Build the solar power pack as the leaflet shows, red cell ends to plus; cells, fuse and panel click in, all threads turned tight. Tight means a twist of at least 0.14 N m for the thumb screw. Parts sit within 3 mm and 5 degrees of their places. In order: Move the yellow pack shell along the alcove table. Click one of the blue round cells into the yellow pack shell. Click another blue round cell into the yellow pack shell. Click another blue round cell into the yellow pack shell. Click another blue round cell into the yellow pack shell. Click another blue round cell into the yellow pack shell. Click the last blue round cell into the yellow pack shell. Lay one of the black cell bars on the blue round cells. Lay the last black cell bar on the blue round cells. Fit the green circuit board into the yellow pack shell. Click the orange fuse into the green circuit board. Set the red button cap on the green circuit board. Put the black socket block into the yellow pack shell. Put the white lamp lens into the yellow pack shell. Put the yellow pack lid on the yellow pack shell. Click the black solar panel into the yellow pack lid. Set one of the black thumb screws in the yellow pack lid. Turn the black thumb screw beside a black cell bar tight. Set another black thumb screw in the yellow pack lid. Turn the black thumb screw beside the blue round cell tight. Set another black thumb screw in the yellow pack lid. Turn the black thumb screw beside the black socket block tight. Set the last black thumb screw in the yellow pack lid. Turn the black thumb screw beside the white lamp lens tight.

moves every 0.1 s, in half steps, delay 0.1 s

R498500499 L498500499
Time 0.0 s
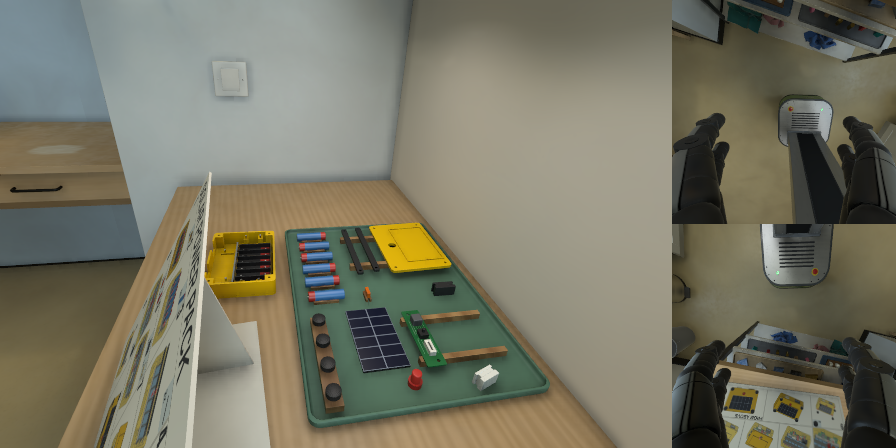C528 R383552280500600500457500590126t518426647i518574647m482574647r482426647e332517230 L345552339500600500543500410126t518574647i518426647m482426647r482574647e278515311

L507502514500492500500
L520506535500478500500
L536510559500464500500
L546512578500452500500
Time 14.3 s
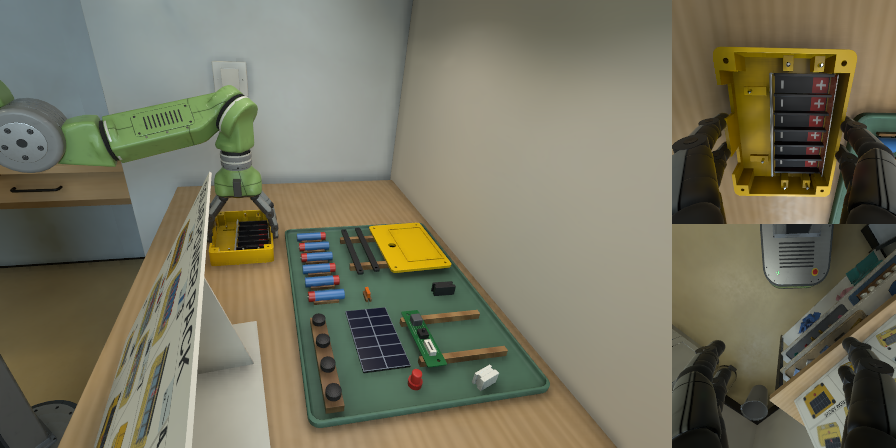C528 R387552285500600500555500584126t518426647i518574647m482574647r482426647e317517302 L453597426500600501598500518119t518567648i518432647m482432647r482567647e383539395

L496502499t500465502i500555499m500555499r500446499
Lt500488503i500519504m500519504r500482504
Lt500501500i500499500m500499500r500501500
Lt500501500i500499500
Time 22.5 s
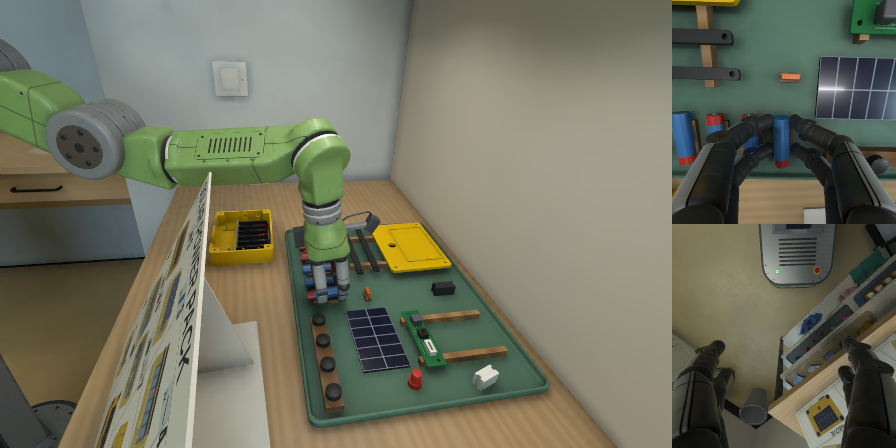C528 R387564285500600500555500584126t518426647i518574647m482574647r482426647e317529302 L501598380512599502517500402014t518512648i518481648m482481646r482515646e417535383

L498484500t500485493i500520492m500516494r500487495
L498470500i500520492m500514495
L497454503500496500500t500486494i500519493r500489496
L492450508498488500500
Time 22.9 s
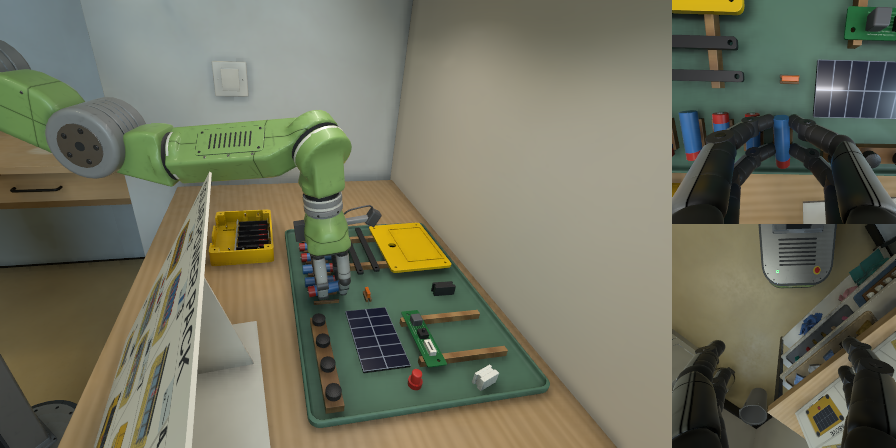C528 R387564285500600500555500584126t518426647i518574647m482574647r482426647e316529302 L502596380512599502517500402012t519511648i518482647m482484646r482513645e417535383

L484456525496466501500
L473470545492444500500
L468480560488426499500
L464486566488416497500
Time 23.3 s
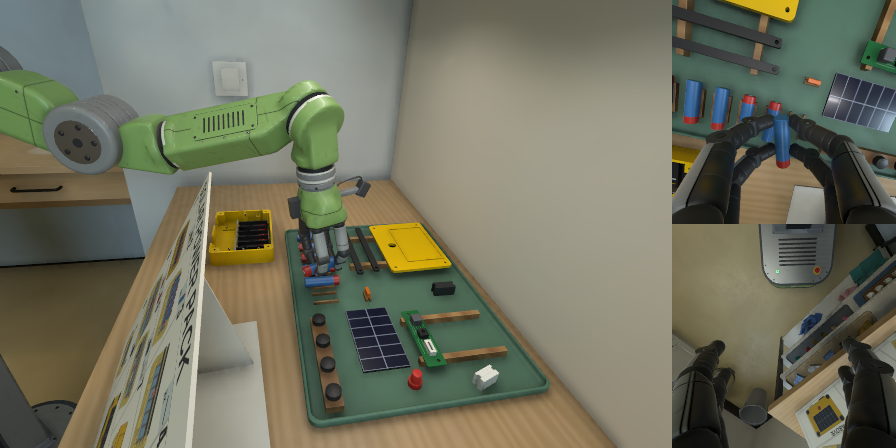C528 R387564285500600500555500584126t518426647i518574647m482574647r482426647e316529302 L498587387512599501546495411012t519511648i518482647m482484646r482513646e415534386

L462490567489414495500
L459492564489412493500
L455494562491412494500
L454494559492414492500
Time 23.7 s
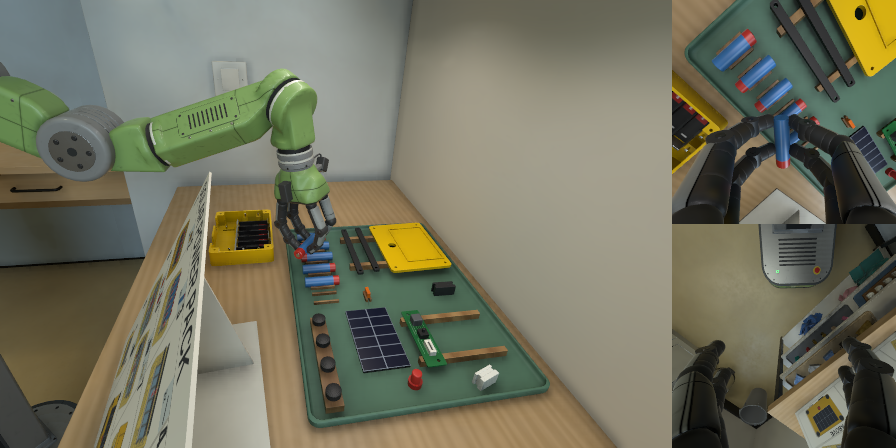C528 R387564285500600500555500584126t518426647i518574647m482574647r482426647e316529302 L491585399515599500586487450012t519511648i518482647m482484646r482513646e406539391

L454496559494412490500
L452500559496412489500
L450502556498412489500
L449502554501412488500
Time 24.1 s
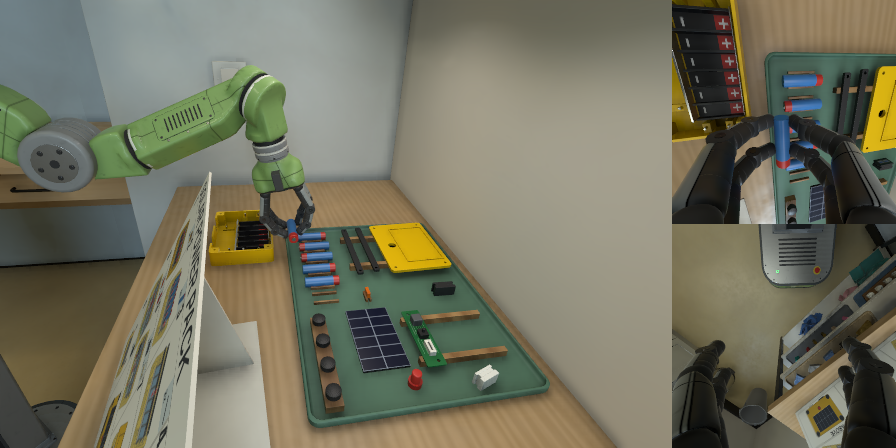C528 R387564285500600500555500584126t518426647i518574647m482574647r482426647e317529302 L482585412521598507597478512012t519511648i518482647m482484646r482513646e396545393

L449504552503412488500
L447506552505412489500
L447508552507412489500
L446510549508412492500
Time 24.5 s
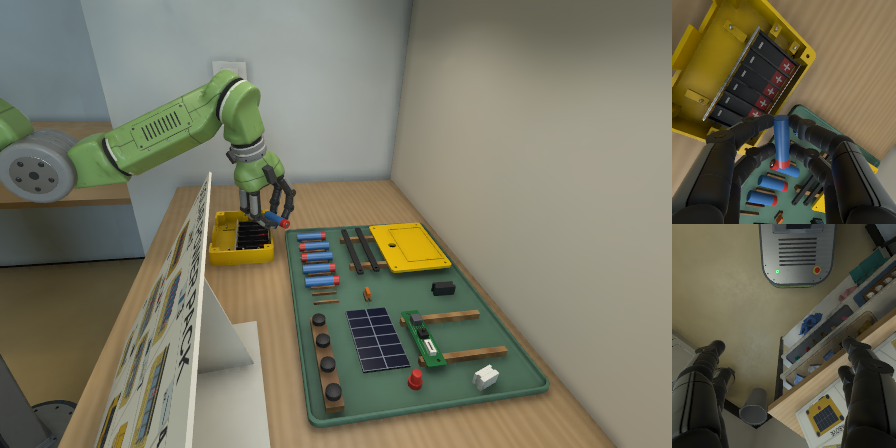C528 R387564285500600500555500584126t518426647i518574647m482574647r482426647e317529302 L471586424521595521568470567012t519511648i518482647m482484646r482513646e387550392

L444512549512410494500
L444512547512412494500
L454510539511428496500
L465508529509444498500
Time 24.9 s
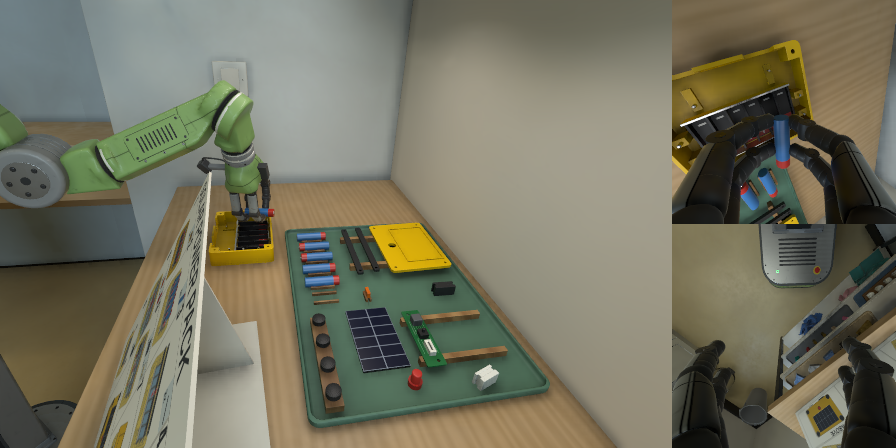C528 R387564285500600500555500584126t518426647i518574647m482574647r482426647e317529302 L459588435507593537512462592012t519511648i518482647m482484646r482513646e383552392

L476504517506464499500
L485502511504478501500
L491500504
L496498501
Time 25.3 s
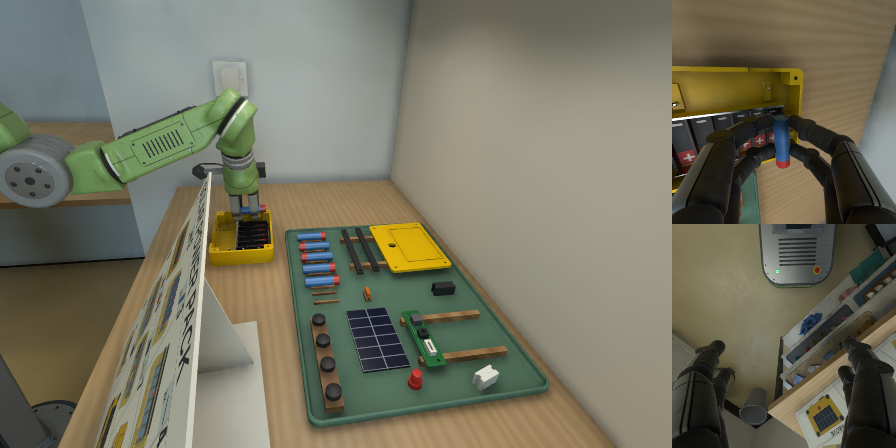C528 R387564285500600500555500584126t518426647i518574647m482574647r482426647e317529302 L454590440496591542484458589012t519511648i518482647m482484646r482513646e384552392

hold
hold
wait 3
L499506504499506504500r500490497
L501514506498510508500
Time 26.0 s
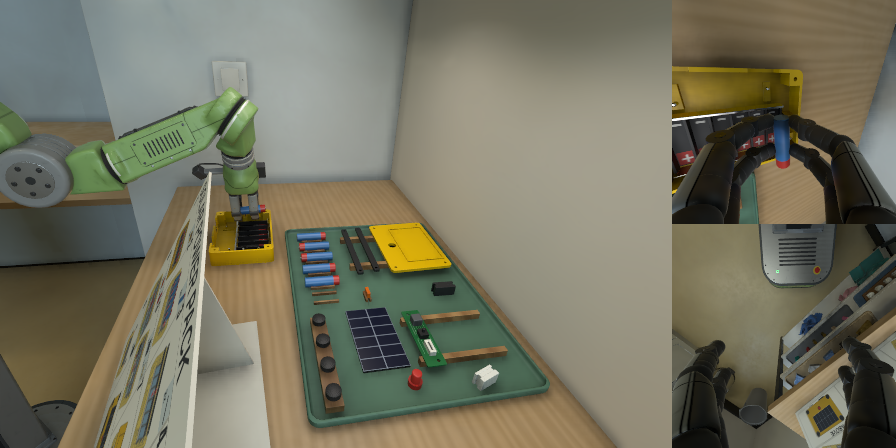C528 R387564285500600500555500584126t518426647i518574647m482574647r482426647e317529302 L453590440495591542484458589012t519511648i518482647m482484646r482513646e384552392

L499520506499508506500
L498522502
L496518499
L498512500
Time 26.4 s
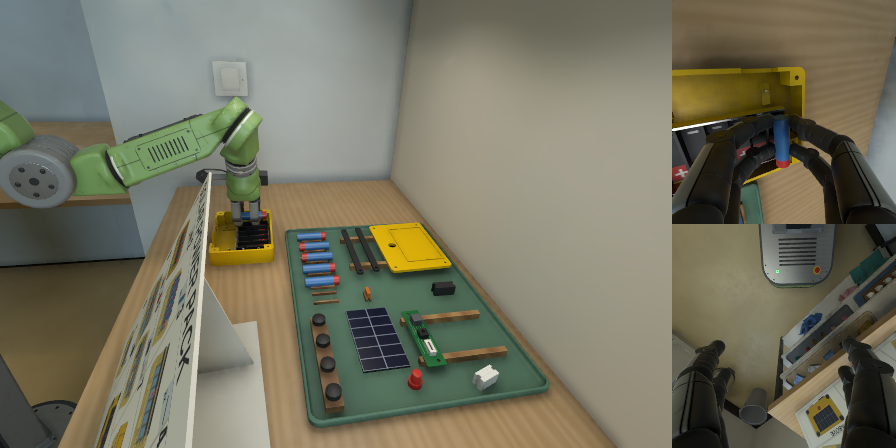C528 R387564285500600500555500584126t518426647i518574647m482574647r482426647e317529302 L454594441494591542490458590012t519511648i518482647m482484646r482513646e385552393

hold
hold
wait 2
Lt500493497i500510497m500507498r500495498
Lt500501500i500501500m500501500r500499500
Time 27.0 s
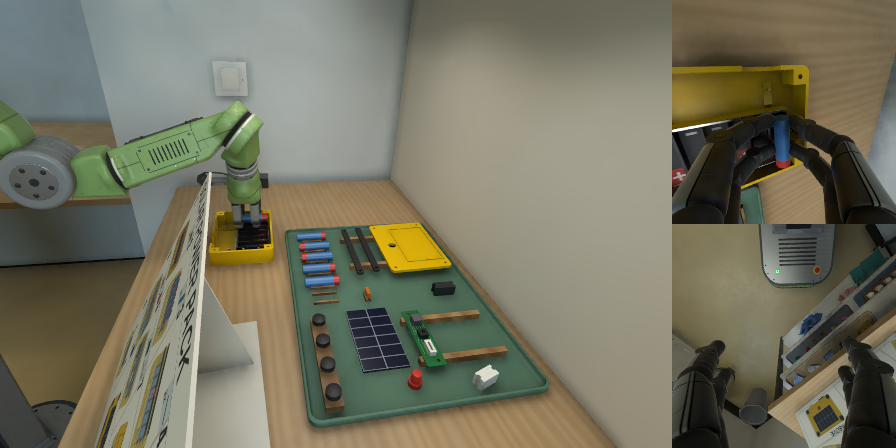C528 R387564285500600500555500584126t518426647i518574647m482574647r482426647e317529302 L454596441494591542490458590012t519511648i518483647m482484646r482514646e385553393

Li500499500m500499500r500501500
Lt500501500i500498500m500498500r500502500
Lt500501500i500497500m500498500r500502500
Lt500502499i500496500m500497499r500503500
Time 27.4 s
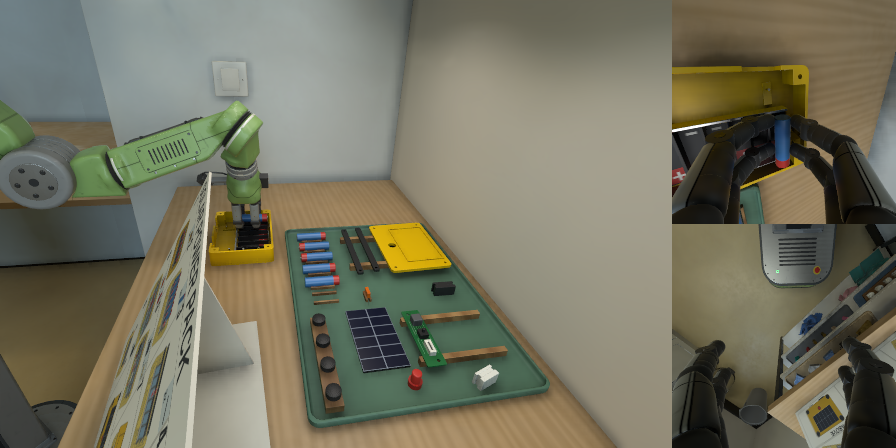C528 R387564285500600500555500584126t518426647i518574647m482574647r482426647e317529302 L454595441494591542490458590015t519514648i518482647m482482646r482515646e385553393

Lt500510499i500490500m500492500r500510501
Lt500511498i500489500m500493500r500512501
Lt500506499i500489500m500496501r500513501
L494502501i500491500m500501500r500513501
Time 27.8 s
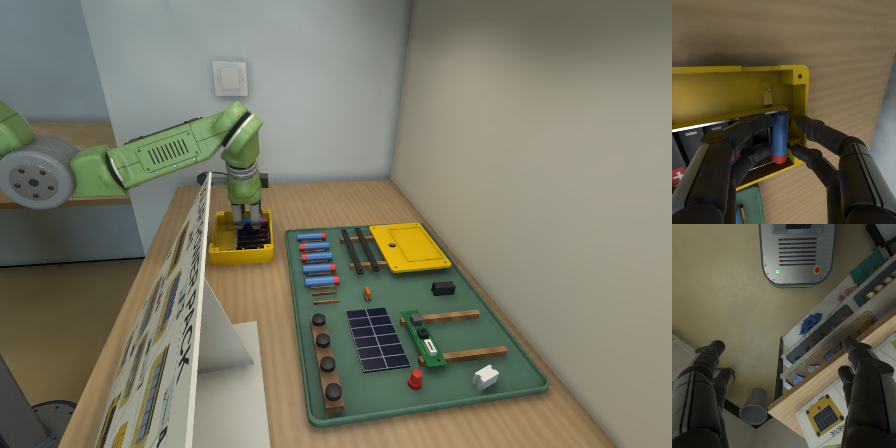C528 R387564285500600500555500584126t518426647i518574647m482574647r482426647e317529302 L454595441494591542490458590027t519522647i518479646m482476646r482518645e385553393

Lt500498500i500494500m500503500
L496500501r500504501
Li500501501r500497500
Li500503501
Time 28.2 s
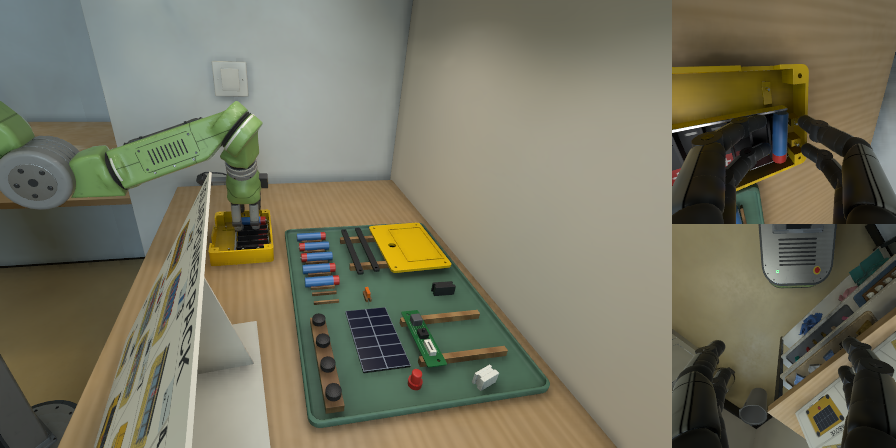C528 R387564285500600500555500584126t518426647i518574647m482574647r482426647e317529302 L454596441494591542490458590034t519522646i518473646m482477646r482529646e385553393

Lr500495500
L497496497t500495500i500504500m500504500r500495500
L497488495i500505500
L501484496498500500500t500495500i500505500m500504500r500495500
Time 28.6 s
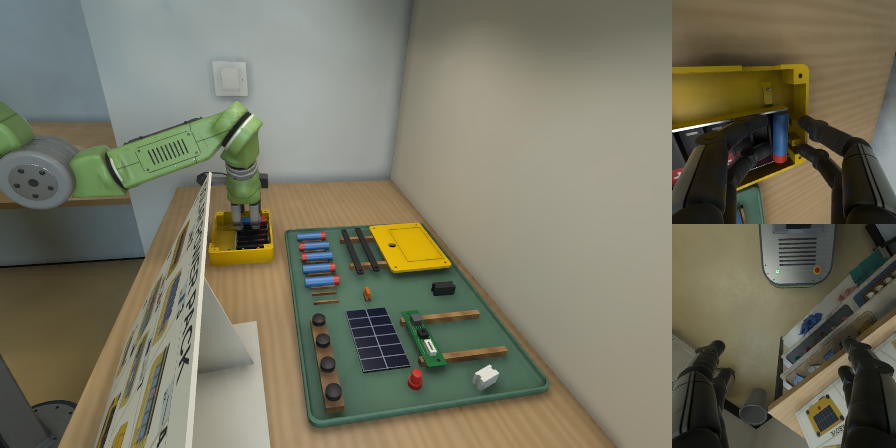C528 R387564285500600500555500584126t518426647i518574647m482574647r482426647e317529302 L454595440494591542490458590031t519522647i518475647m482479646r482524646e385553393

L505486497494500499500t500495500i500505500m500504500r500495500
L506490499490500498500t500495500i500505500m500504500
L510492502489500495500t500495500i500505500m500504500r500495500
L508494502491500496500t500495500i500505500m500504500r500495500
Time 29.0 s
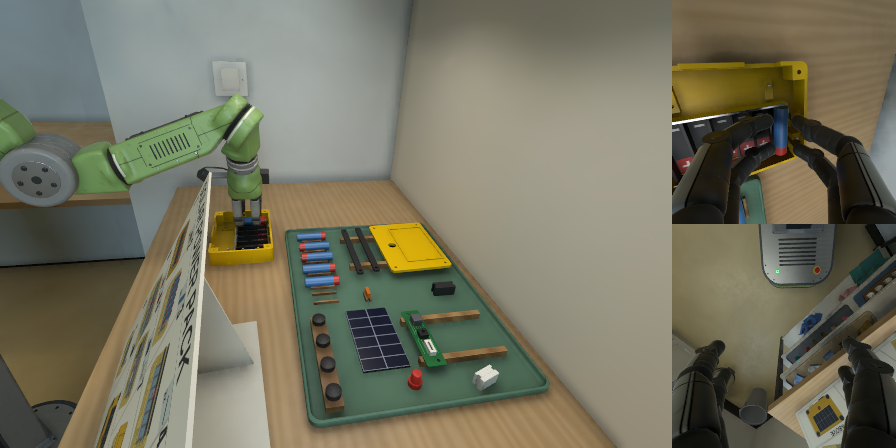C528 R387564285500600500555500584126t518426647i518574647m482574647r482426647e317529302 L455593440494592539490460591019t519516647i518480647m482483646r482519646e386552393

Lt500495500i500505500m500504500r500495500
L498498502498500500500t500495500i500505500m500504500r500495500
Lt500495500i500505500m500505500r500495500
L498504500t500496500i500505500m500505500r500495500
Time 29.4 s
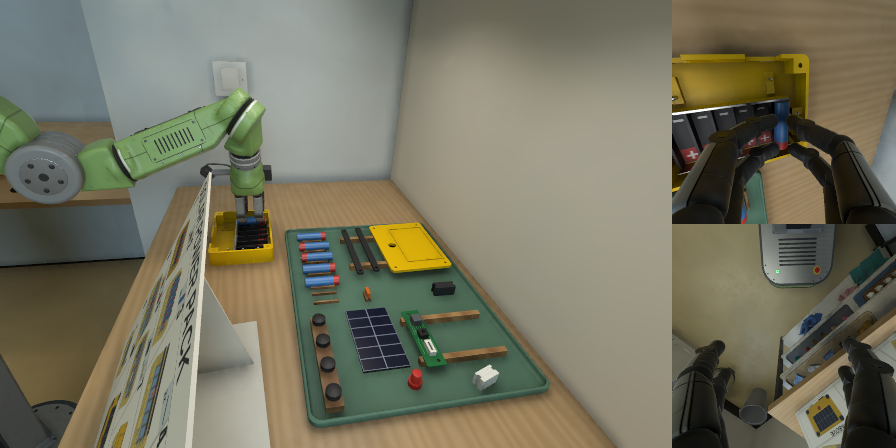C528 R387564285500600500555500584126t518426647i518574647m482574647r482426647e317529302 L456593440496594534489466593006t519508647i518486647m482488646r482513646e388551395

L498514498t500497500i500505500m500505500r500495500
L498522500i500505500m500505500r500495500
L498526502i500506500m500501500r500495500
L496526501t500494497i500509495m500509496r500492496
